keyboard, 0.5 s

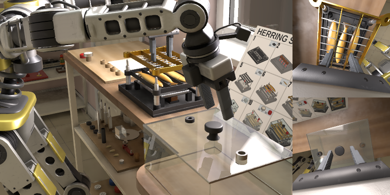R 135 336 783, 27 95 13, 44 0 -90, 55. L 39 391 1358, 0 100 0, -90 0 -44, 47. Base. Camera 539, -1 37 93, 100 3 0

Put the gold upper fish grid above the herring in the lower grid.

L> d1 f12 s2 x10
